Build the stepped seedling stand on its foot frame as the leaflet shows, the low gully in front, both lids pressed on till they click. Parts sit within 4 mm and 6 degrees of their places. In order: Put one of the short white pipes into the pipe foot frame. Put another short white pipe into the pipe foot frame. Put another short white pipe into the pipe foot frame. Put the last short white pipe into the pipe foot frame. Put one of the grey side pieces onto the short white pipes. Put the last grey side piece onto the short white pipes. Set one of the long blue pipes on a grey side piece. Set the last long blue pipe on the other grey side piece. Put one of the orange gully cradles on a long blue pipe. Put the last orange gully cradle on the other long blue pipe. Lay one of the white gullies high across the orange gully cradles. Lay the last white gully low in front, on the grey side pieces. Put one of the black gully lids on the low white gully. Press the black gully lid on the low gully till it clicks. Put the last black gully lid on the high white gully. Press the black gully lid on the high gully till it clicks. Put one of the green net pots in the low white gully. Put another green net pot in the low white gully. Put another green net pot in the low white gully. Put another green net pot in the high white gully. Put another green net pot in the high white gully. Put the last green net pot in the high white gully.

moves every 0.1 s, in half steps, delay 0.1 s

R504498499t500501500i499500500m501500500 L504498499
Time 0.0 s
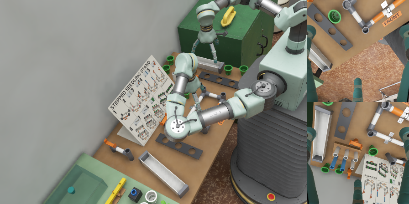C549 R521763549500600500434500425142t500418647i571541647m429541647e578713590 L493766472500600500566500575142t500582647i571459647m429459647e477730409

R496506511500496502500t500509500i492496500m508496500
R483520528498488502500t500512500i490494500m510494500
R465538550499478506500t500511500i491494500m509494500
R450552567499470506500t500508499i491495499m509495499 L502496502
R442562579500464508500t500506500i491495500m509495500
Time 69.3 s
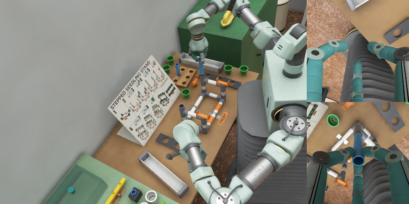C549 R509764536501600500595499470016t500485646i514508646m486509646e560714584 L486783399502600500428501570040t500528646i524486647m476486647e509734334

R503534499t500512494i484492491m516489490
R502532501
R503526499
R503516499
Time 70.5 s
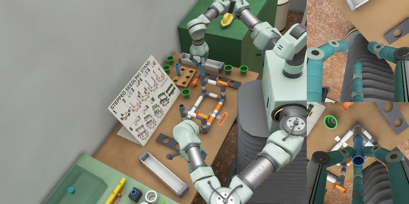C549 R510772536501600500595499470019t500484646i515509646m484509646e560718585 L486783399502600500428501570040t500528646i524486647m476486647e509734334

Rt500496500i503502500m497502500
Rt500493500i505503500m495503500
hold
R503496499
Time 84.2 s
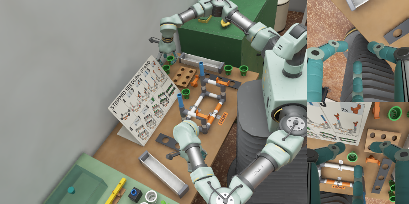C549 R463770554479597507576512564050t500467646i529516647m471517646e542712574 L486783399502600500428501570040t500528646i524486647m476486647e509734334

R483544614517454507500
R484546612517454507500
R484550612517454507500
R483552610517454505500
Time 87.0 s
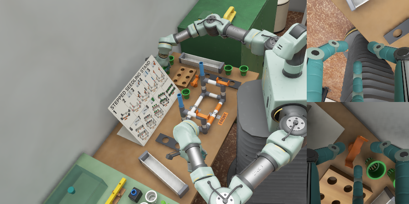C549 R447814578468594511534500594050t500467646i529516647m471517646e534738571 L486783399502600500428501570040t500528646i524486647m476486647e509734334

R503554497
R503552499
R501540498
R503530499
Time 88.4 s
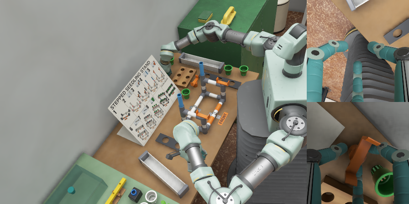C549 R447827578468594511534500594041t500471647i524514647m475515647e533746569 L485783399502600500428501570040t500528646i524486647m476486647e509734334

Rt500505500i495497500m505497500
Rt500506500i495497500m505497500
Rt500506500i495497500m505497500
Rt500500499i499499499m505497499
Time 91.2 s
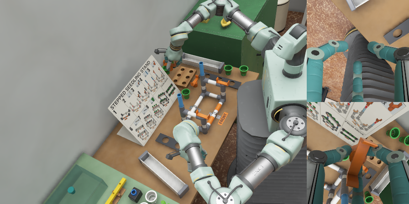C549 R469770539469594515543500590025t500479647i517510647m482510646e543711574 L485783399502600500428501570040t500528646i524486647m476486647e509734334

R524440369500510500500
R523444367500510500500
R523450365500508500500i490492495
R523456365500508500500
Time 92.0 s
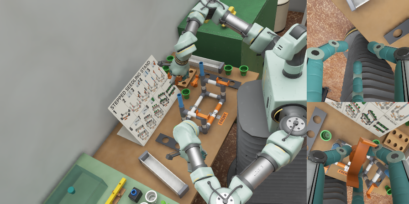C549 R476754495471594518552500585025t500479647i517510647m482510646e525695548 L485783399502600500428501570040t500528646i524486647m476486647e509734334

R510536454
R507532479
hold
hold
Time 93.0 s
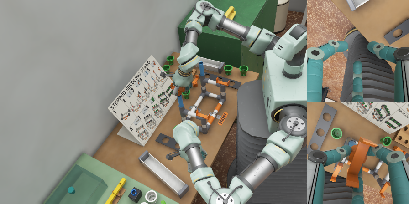C549 R478760485471594518554500584025t500479647i517510647m482510646e519697540 L485783399502600500428501570040t500528646i524486647m476486647e509734334

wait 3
R502498501
hold
R502498501500502500500
R502500501498506499500
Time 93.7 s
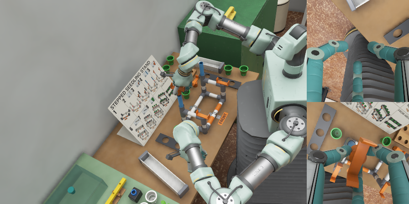C549 R478760485471594518554500584025t500479647i517510647m482510646e519697540 L485783399502600500428501570040t500528646i524486647m476486647e509734334

R504502502496510498500
R502504501496514498500
R502504501494516498500
R502504501494518498500
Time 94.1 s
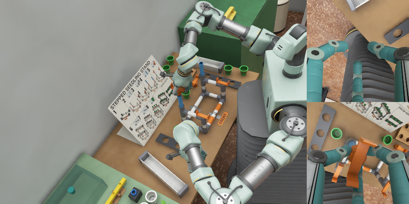C549 R478760485473594518558501582025t500479647i517510647m482510646e518698540 L485783399502600500428501570040t500528646i524486647m476486647e509734334

R502504501494516498500i490492495m510492494
R504508502496512498500
R504512502
R503516503
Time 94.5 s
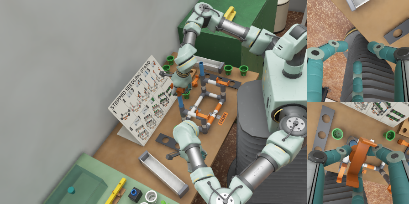C549 R478761485476595518565502576024t500479647i518510647m483510646e518699540 L485783399502600500428501570040t500528646i524486647m476486647e509734334

R503522503
R501528503
R502532501
R502530501
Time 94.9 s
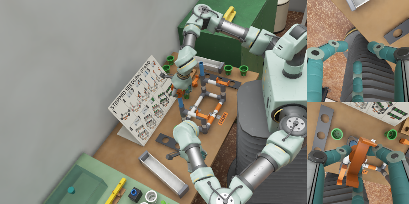C549 R478765485476595518566502575024t500479647i518510647m483510646e517702540 L485783399502600500428501570040t500528646i524486647m476486647e509734334

R502524501
R504514502
hold
hold
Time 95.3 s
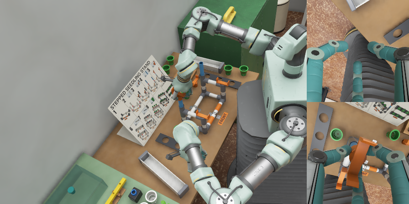C549 R478770485476595518566502575024t500479647i518510647m483510646e516705540 L485783399502600500428501570040t500528646i524486647m476486647e509734334

hold
Rt500505498i495496498m505496498
Rt500501500i499500500m501500500
Rt500498500i501501500m499501500
Rt500497500i502501500m498501500
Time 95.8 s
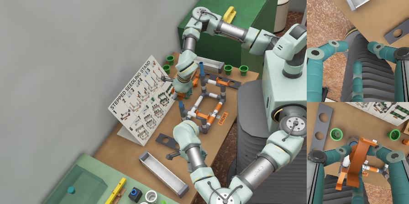C549 R478770485476595518566502575026t500478647i518510647m482510646e516705540 L485783399502600500428501570040t500528646i524486647m476486647e509734334

Rt500496499i503501499m497502499
Rt500492500i508504500m493504500
Rt500491500i510506500m490505500
Ri508505500m492504501
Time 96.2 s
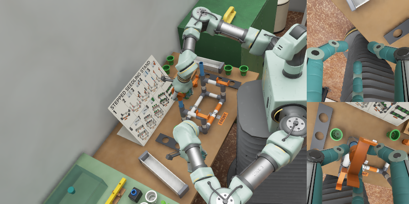C549 R478770485476595518566502575034t500474647i521512647m479512646e516705540 L485783399502600500428501570040t500528646i524486647m476486647e509734334

hold
hold
Rm499501500
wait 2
R502496501
R503484503
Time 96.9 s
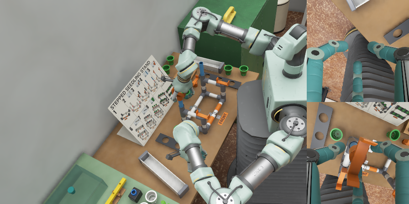C549 R478770485476595518566502575051t500467647i529516647m471517647e516705540 L485783399502600500428501570040t500528646i524486647m476486647e509734334

R506464507
R505442519500496500500
R504426538502490496500
R492422562502480494500
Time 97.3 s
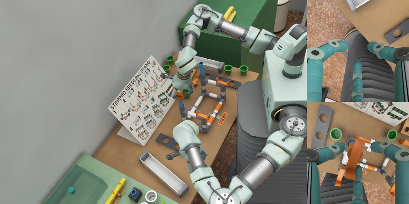C549 R478764487476595518565502576051t500467647i529516647m471517647e517702541 L485783399502600500428501570040t500528646i524486647m476486647e509734334

R478430586505468489500
R464450608506456485500
R453474624505444483500
R454498632506434481500
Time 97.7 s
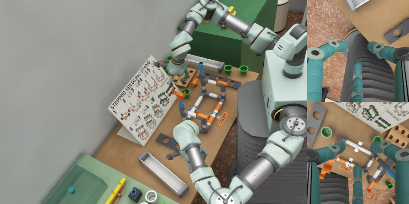C549 R474754500479596516550496587051t500467647i529516647m471517647e525696548 L486783399502600500428501570040t500528646i524486647m476486647e509734334

R461520637506426481500
R475540635506420481500
R492556631504418480500
R511570621504416480500
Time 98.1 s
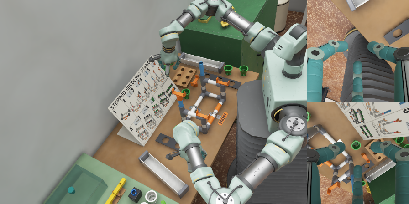C549 R467758522484598511510490599051t500467647i529517647m471517647e531698558 L485783399502600500428501570040t500528646i524486647m476486647e509734334

R530582612501416481500
R549590600501420483500
R564594587500424485500
R575596574499430487500
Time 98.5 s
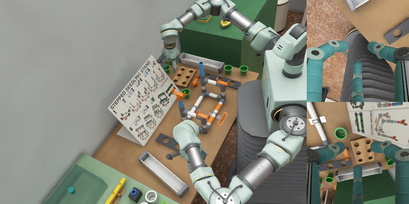C549 R472771540491599506464491593051t500467647i529517647m471517647e538706569 L485783399502600500428501570040t500528646i524486647m476486647e509734334

R583598562498434488500
R586600553496440490500
R589604546498446490500
R584606537497454492500
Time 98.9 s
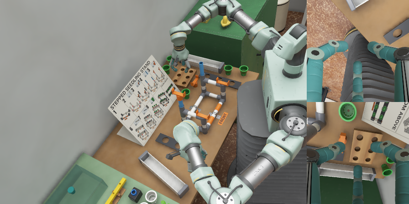C549 R485788551496600503432495573051t500467647i529517647m471517647e549715579 L486783399502600500428501570040t500528646i524486647m476486647e509734334

R575606529497462492500
R557600519498472495500
R539590512499482497500
R522566505
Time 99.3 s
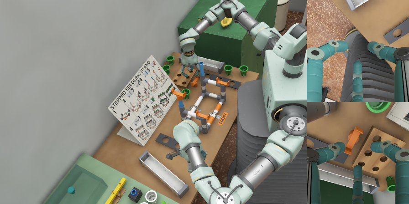C549 R496806556500600501418499557051t500467647i529517647m471517647e557724584 L486783400502600500428501570040t500528646i524486647m476486647e509734334

R511538500
hold
hold
hold
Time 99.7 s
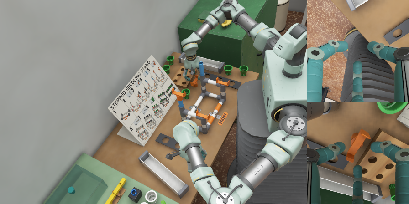C549 R498813556500600501417499555051t500467647i529517647m471517647e558728585 L485783400502600500428501570040t500528646i524486647m476486647e509734334

hold
hold
hold
R502496496
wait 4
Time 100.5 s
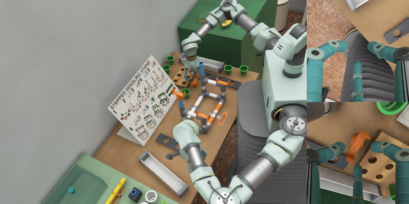C549 R498813556500600501417499556051t500467647i529517647m471517647e557728585 L486783399502600500428501570040t500528646i524486647m476486647e509734334

R501510498498500499500
R501524498
R503544499
R503554499
R503556499
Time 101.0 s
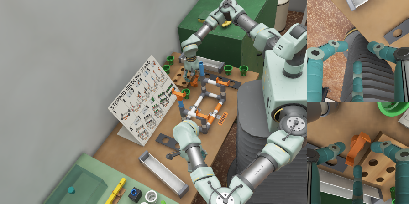C549 R498816556500600500417500555051t500467647i529517647m471517647e556729584 L486783399502600500428501570040t500528646i524486647m476486647e509734334

R501552498
R501542498
R503530499
R503516499
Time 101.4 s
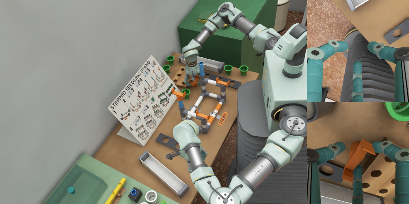C549 R498825556500600500417500556051t500467647i529517647m471517647e554734584 L485783400502600500428501570040t500528646i524486647m476486647e509734334

hold
hold
hold
Rt500505500i496498500m504498500
Rt500506500i495498500
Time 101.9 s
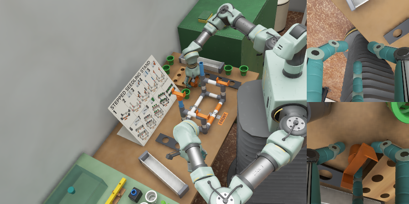C549 R498828556500600500417500556051t500467647i529517647m471517647e554735583 L486783399502600500428501570040t500528646i524486647m476486647e509734334

Rt500506500m505497500
Rt500506500i495498500m504497500
Rt500506500i496497500m504497500
Rt500506500i496497500m505497500
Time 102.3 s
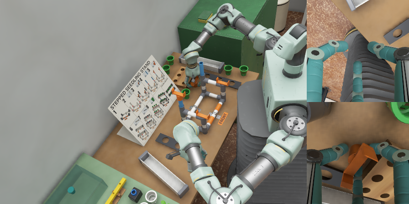C549 R498828556500600500417500556039t500473647i524514647m475514647e554735583 L486783399502600500428501570040t500528646i524486647m476486647e509734334

Rt500506500i496497500m505498500
Rt500506500i495497500m505498500
Rt500506500m505497500
Rt500501500i495497500m500499500
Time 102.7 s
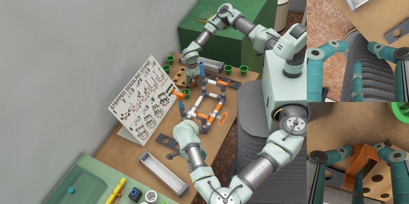C549 R498828556500600500417500556028t500480647i520511647m480512647e554735583 L486783399502600500428501570040t500528646i524486647m476486647e509734334

Rt500504498i496498498m505497498
Rt500507496i492495495m509494495
R503494499t500511495i489494494m513493494
R503472499m512493494
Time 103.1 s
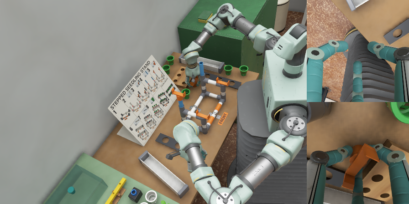C549 R498827556500600500417500556025t500481647i518511647m481511647e554735584 L486783399502600500428501570040t500528646i524486647m476486647e509734334

R503444499
R503410499t500509496
R504388500500502500500e521450507
R507370499500506500500e524442505
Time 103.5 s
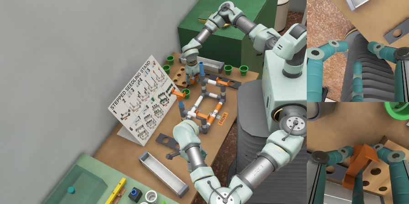C549 R498821556500600500417500556024t500482647i518510646m481511646e556732584 L485783400502600500428501570040t500528646i524486647m476486647e509734334

R513362501500510500500e528442505
R518360499501514498500e531444504
R522358500501518498500e532446502
R527360498501524498500
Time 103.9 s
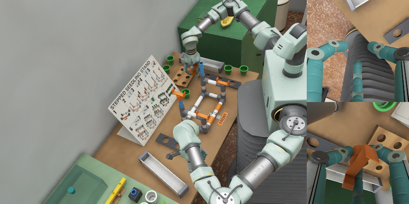C549 R499799556500600500419500559024t500482647i518510646m481511646e561722586 L486783399502600500428501570040t500528646i524486647m476486647e509734334

R531360498500530500500
R538362496500540500500
R544364494500550500500
R548370488501568498500
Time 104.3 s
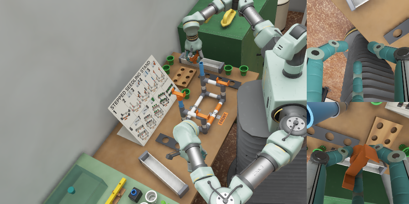C549 R504777556500600500430500571024t500482647i518510646m481511646e568715586 L486783399502600500428501570040t500528646i524486647m476486647e509734334

R551380480499582497500
R545402469499594497500
R536428461501598498500
R520460447501602498500
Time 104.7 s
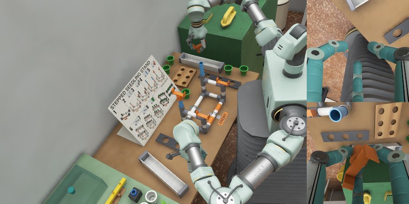C549 R512757554500600499465500594024t500482647i518510646m481511646e573709586 L486783400502600500428501570040t500528646i524486647m476486647e509734334

R505486440501600498500e468486489
R491508433500596500500e456490486
R482526434500588500500e448496485
R480540444500570500500
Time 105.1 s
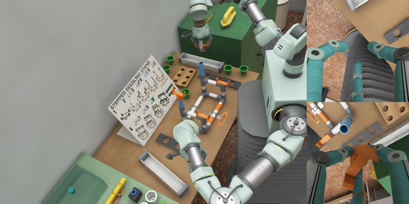C549 R513753545500600500521500598024t500482647i518510646m481511646e570707585 L486783399502600500428501570040t500528646i524486647m476486647e509734334

R483546456500552500500
R489534474
R496518488499514502500
hold
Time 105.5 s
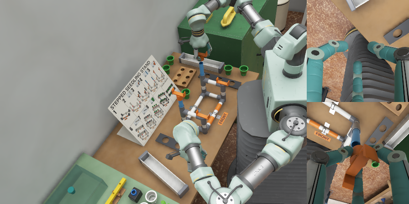C549 R510760537501600500552499585024t500482647i518510646m481511646e563708583 L485783399502600500428501570040t500528646i524486647m476486647e509734334

hold
hold
hold
R500504496497502501500
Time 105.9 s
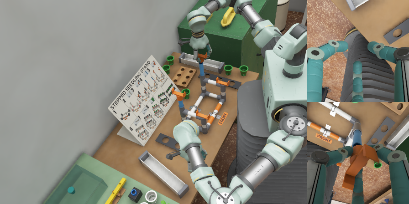C549 R510761536500600500554500584024t500482647i518510646m481511646e563709583 L486783399502600500428501570040t500528646i524486647m476486647e509734334

R498510495497504501500
R498514495
R500516496499502502500
R501518498
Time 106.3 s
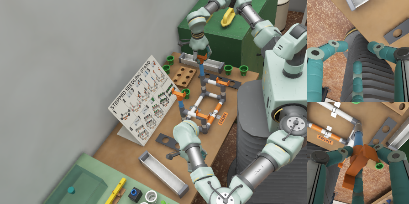C549 R509763536500600499555501584024t500482647i518510646m481511646e562710583 L485783399502600500428501570040t500528646i524486647m476486647e509734334

R503522499
R503526499
R503532499
R503530499
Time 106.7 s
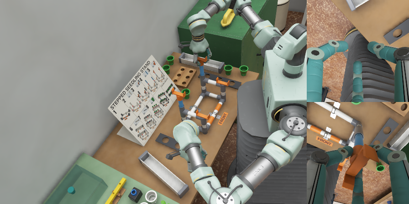C549 R509767536499600499555502583024t500482647i518510646m481511646e562712584 L486783399502600500428501570040t500528646i524486647m476486647e509734334

R503524499
R503514499
hold
hold
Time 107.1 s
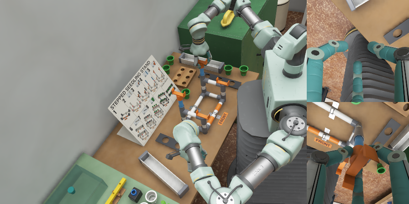C549 R509771536499600499555502583024t500482647i518510646m481511646e562714584 L485783399502600500428501570040t500528646i524486647m476486647e509734334

hold
Rt500507497i492497497m508494496
Rt500502499i497499499m503498499
Rt500499500i501500500m499500500
Rt500498500i502501500m498501500
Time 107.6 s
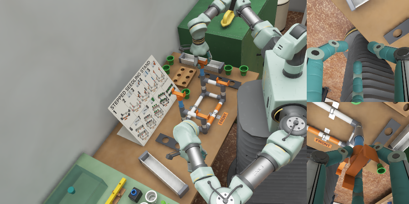C549 R509771536499600499555502583025t500481647i518511646m481511647e562714584 L486783399502600500428501570040t500528646i524486647m476486647e509734334

Rt500497500i503501500m497502500
Rt500496500i504502500m497502500
Rt500486500i510506500m490506500
Rt500480500i517510500m484509500
